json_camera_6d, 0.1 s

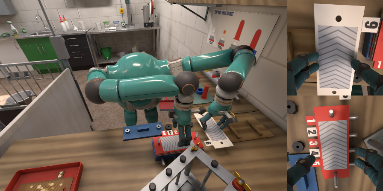R 141 153 521, 6 81 58, 12 57 -81, 73, tips 0 -46 145, 12 45 147, -12 44 147. L 315 140 590, 7 79 60, -99 13 -6, 58, tips 0 38 145, 12 -38 146, -12 -37 147. Base. Camera 552, -5 -80 -60
{"right": {"position": [0.141, 0.153, 0.521], "rotation": [0.991, -0.119, 0.064, 0.121, 0.573, -0.810], "gripper": 0.073, "thumb": [0.000, -0.046, 0.145], "index": [0.012, 0.045, 0.147], "middle": [-0.012, 0.044, 0.147]}, "left": {"position": [0.315, 0.140, 0.590], "rotation": [0.126, 0.593, -0.795, -0.990, 0.128, -0.061], "gripper": 0.058, "thumb": [0.000, 0.038, 0.145], "index": [0.012, -0.038, 0.146], "middle": [-0.012, -0.037, 0.147]}, "base": [0.000, 0.000, 0.000]}

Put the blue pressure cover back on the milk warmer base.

{"right": {"position": [0.129, 0.136, 0.517], "rotation": [0.991, -0.118, 0.064, 0.121, 0.574, -0.810], "gripper": 0.054, "thumb": [0.000, -0.034, 0.145], "index": [0.012, 0.033, 0.147], "middle": [-0.012, 0.032, 0.147]}, "left": {"position": [0.311, 0.110, 0.566], "rotation": [0.100, 0.596, -0.797, -0.993, 0.113, -0.040], "gripper": 0.043, "thumb": [0.000, 0.005, 0.135], "index": [0.012, -0.012, 0.141], "middle": [-0.012, -0.012, 0.141]}, "base": [0.000, 0.000, 0.000]}
